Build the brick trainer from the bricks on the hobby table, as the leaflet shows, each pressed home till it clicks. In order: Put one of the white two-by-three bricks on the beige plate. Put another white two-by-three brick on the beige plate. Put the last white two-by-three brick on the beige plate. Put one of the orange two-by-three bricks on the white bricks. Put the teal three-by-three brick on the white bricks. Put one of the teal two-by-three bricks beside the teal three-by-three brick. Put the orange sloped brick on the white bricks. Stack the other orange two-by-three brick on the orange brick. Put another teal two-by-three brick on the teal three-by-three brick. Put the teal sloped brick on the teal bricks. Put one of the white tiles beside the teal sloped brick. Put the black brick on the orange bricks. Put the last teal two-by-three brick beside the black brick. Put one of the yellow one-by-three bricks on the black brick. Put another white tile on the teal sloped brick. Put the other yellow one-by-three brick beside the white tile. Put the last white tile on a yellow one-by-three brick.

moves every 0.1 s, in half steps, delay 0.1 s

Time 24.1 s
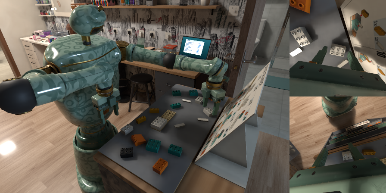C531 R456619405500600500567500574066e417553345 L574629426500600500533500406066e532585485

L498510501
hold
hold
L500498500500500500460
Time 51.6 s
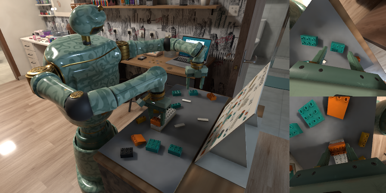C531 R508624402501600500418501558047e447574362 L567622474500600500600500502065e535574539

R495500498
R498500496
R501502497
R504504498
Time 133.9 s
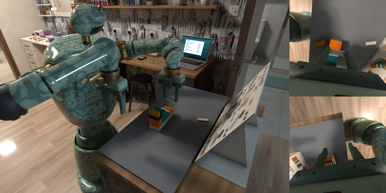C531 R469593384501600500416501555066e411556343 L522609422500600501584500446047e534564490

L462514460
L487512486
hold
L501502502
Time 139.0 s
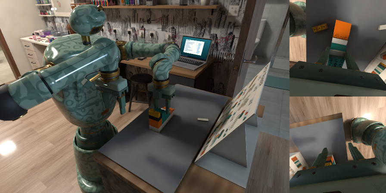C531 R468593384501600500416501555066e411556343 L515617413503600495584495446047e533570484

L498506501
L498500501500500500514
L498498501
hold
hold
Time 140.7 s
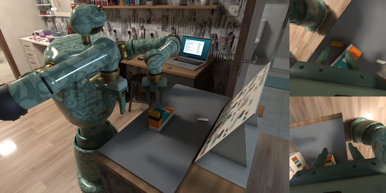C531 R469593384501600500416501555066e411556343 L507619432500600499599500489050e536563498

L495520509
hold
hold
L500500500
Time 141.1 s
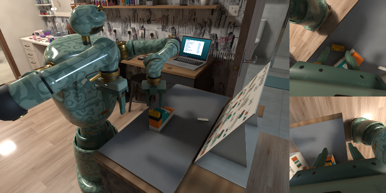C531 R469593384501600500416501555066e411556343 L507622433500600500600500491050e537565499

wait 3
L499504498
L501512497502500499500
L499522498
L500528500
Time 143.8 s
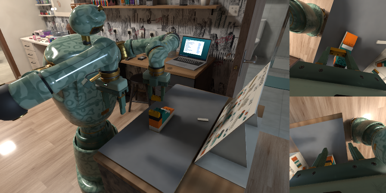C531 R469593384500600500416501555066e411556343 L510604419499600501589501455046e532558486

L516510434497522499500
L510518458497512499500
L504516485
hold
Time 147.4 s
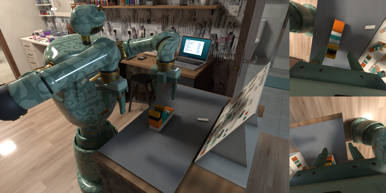C531 R468593384501600500416501555066e411556343 L522592409500600500589500454065e527552479

L609508513500484500500
L608534511499484498500e513540501
L601554510499484498500
L594566510499484498500
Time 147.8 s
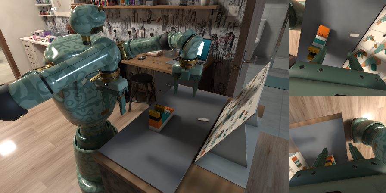C531 R469593384501600500416501555066e411556343 L546599412499600500594501466065e529558480

L589578508499484498500
L580584508499484498500
L562588505501486497500
L544582505500490496500
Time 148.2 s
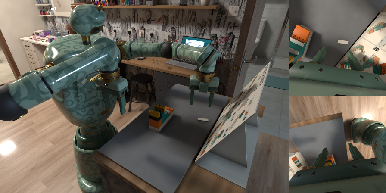C531 R469593384501600500416501555066e411556343 L560614413499600501597501475065e529569477

L523558503
L507530501
hold
hold
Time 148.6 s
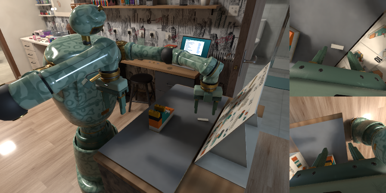C531 R469593384501600500416501555066e411556343 L563622413500600501597500477065e529573477

hold
hold
hold
L498522501498498501500
L497542499498496501489
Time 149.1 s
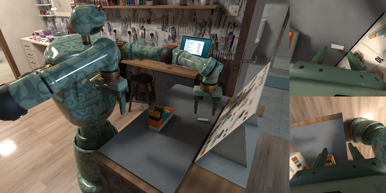C531 R469593384501600500416501555066e411556343 L563624413500600500597500478065e529574477

L498546501
L498532501
L498518501
L498508501
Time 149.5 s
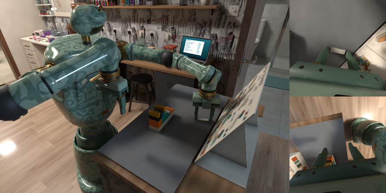C531 R469593384501600500416501555066e411556343 L563631413500600500598500479054e530578477

hold
hold
L500498500500500500494
hold
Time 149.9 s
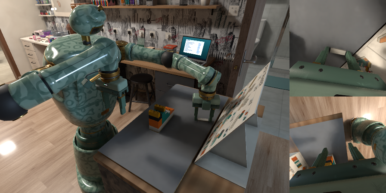C531 R469593384501600500416501555066e411556343 L563632413500600500598500479048e530579477

hold
hold
L499500503500500500460
L499500503500500500460
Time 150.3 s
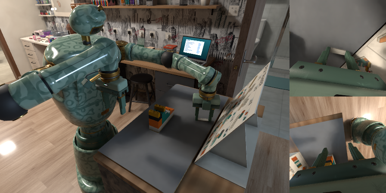C531 R469593384501600500416501555066e411556343 L563632413500600500598500479047e529579477

L498494501500500500490
L496472500500502500490
L487446499500504500490
L464424498500510500500
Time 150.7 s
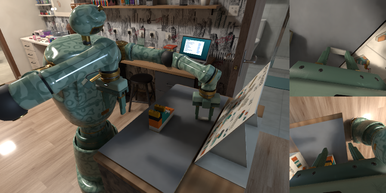C531 R469593384500600500416501555066e411556343 L561625413500600500597500477047e530576478

L441416496500518500500
L421422494501520502500
L407432493501520502500
L398446493503520501500
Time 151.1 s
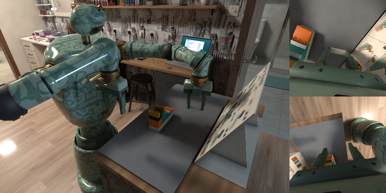C531 R469593384500600500416500555066e411556343 L547611412501600499594499465047e531568482

L391454492503522503500
L387462491502522504500
L388470491501520502500
L393484491501518502500
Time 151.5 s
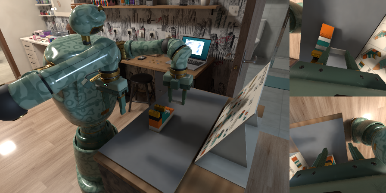C531 R469593384500600500416500555066e411556343 L525602410501600500587499451047e530561481

L406494491501514502500
L439504496
L476508500
hold
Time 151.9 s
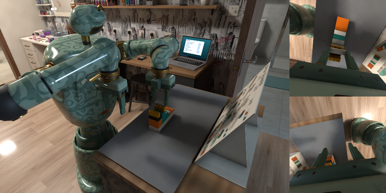C531 R469593384500600500416501555066e411556343 L512603409500600500584500446047e528559478

L500502500
hold
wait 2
L500506500497502499500
L497512499497502497500
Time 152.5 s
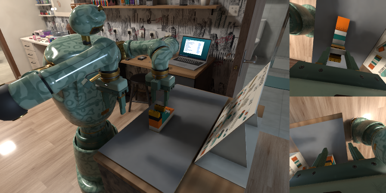C531 R469593384501600500416501555066e411556343 L512603408500600500584500446047e529560478

L498512501
L501506502499500498500
L499502503
L495500502
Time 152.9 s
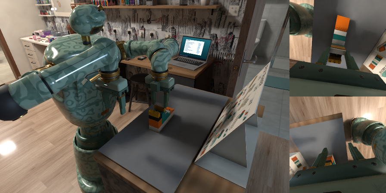C531 R469593384501600500416501555066e411556343 L512605408502600498584498445047e529562478

L496500500
L498500496
L503500497
L504502498
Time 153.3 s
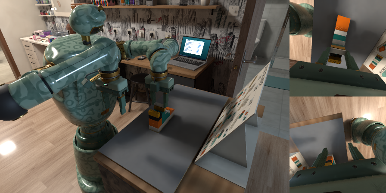C531 R469593384500600500416501555066e411556343 L512605408502600498584498446047e529562478

L501510502
L497516503
L499516503
hold
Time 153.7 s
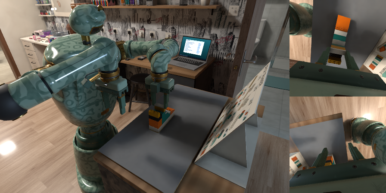C531 R468593384501600500416501555066e411556343 L512606408502600498584497445047e529562478

hold
L498504501
L500500500500500500514
L500498500
hold
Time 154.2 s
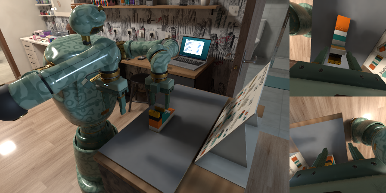C531 R469593384500600500416501555066e411556343 L512606408502600498584497445061e529562478

hold
L499494503
L504476514
L509454529
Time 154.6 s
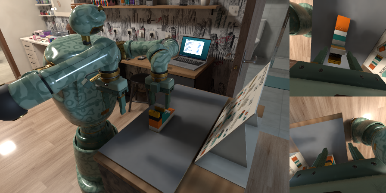C531 R469593384501600500416501555066e411556343 L513604409502600498584497445061e529561479

L516438556
L525436581500500500505
L531444598
L531456600
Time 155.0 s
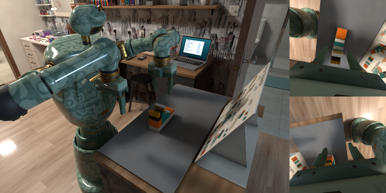C531 R469593384501600500416501555066e411556343 L518591426503600497584496445066e533553494

L528472586
L521488567
L511498539503500501500
hold
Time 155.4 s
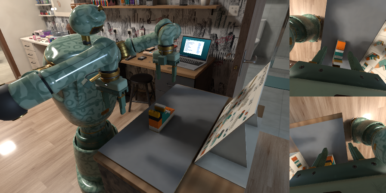C531 R469593384501600500416501555066e411556343 L522589438502600497584496445066e535551508

hold
hold
hold
hold
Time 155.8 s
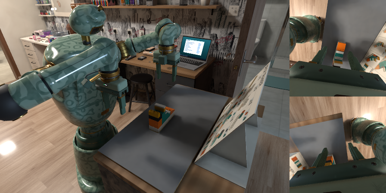C531 R469593384501600500416501555066e411556343 L522589438502600498584497445066e535551508

hold
hold
hold
hold
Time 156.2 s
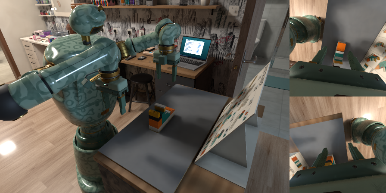C531 R469593384501600500416501555066e411556343 L522589438502600498584497445066e535551508

hold
hold
hold
hold
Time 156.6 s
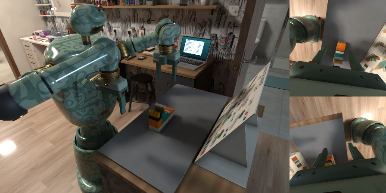C531 R469593384501600500416501555066e411556343 L522589438502600498584497445066e535551508

done
